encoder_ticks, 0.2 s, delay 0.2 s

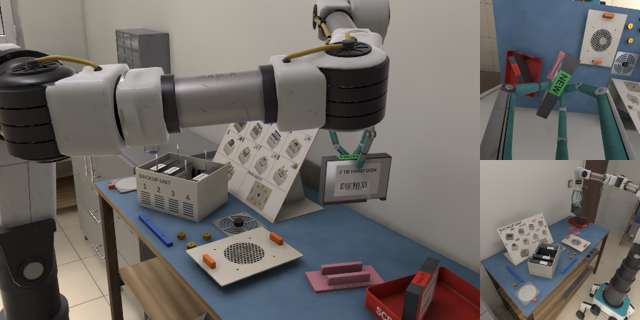R joints 96 38 -83 91 94 -100 -11, 638 -196 1116, 0 0 -100, 42 91 0, 16, tips 0 -25 198, 8 7 195, 1 7 198. Torso joints 422. Base. Camera -107 -834 1463, 54 77 -35, 82 -57 1
3141,2479,1100,3081,3117,910,1919,16,0,-25,198,8,7,195,1,7,198,422,0,0,2048

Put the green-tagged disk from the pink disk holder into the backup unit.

3145,2468,1100,3079,3118,906,1928,49,1,16,182,-27,-16,174,30,-34,170,422,-1,36,2046
